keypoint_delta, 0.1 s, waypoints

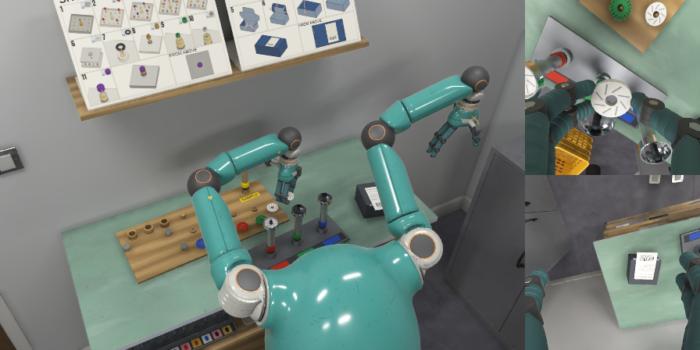R 568 970 1204, 0 100 0, -97 0 -26, 126, tips 0 -75 146, 12 74 147, -12 74 147. L 73 1171 1208, 0 100 1, 47 -1 88, 33, tips 0 26 145, 12 -24 146, -12 -25 147. Base. Camera 1376, -1 67 74, 100 1 0

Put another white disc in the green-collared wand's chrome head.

R500500501500501500500501499 L534501465493501484507500508t500491498i500506498m500508498 B500500500
